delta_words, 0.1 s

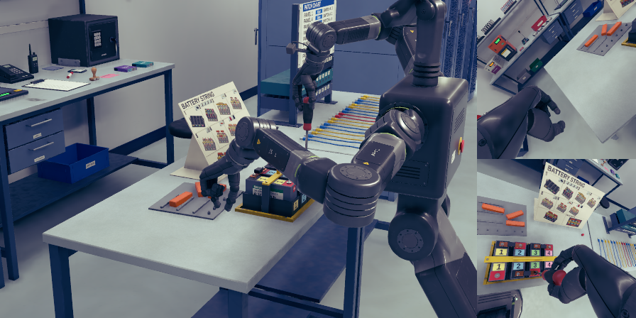R 212 484 1993, 16 95 -27, -48 31 82, 29, tips 13 25 124, 23 69 125, 6 71 125, -10 43 56, -22 42 51. L -36 591 1451, 0 100 0, 81 0 -58, 6, tips 16 -32 124, 16 -62 126, 6 -43 74, -10 -40 66, -22 -39 59. Base. Camera 792, 0 31 95, 100 0 0

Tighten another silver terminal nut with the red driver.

R up 1 near 1 ccw 29 open 8t501494500i500504500m500506500r500500501l500500501 L right 0 open 1t500500500i500500500m500500500r500500500l500500499 B500500500
